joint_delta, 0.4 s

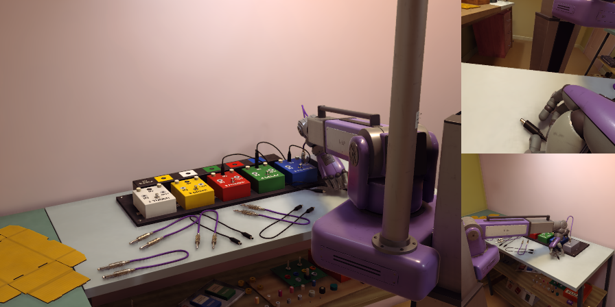R joints 40 78 165 -20 -113 -168, 391 -417 13, -26 -38 -89, -71 70 -9, 10, tips 17 27 104, 17 68 105, 7 36 86, -8 32 78, -18 32 70. Torso joints 649. Base. Camera -507 1215 797, 61 -72 -34, -77 -64 -2

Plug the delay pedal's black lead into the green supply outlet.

R503483505496514498499t500500500i500500500m499500501r500500500l500500500 B500500500
